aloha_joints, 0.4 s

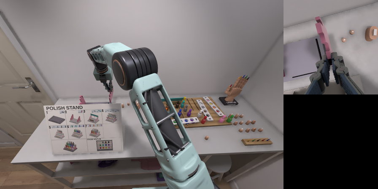R joints -31 44 3 63 -12 60 36, 630 330 238, 27 0 -96, 2 -100 1, 7. Torso joints 418. Base. Head -2 40. Camera 5 132 714, 76 -3 -65, -3 -100 0
[-0.538, 0.767, 0.046, 1.104, -0.208, 1.044, 0.632, 0.05, 0.418, 0.000, 0.000, 0.000, -0.034, 0.703]

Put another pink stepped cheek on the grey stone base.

[-0.620, 0.920, 0.032, 1.012, -0.221, 0.993, 0.727, 0.00, 0.418, 0.000, 0.000, 0.000, -0.035, 0.704]
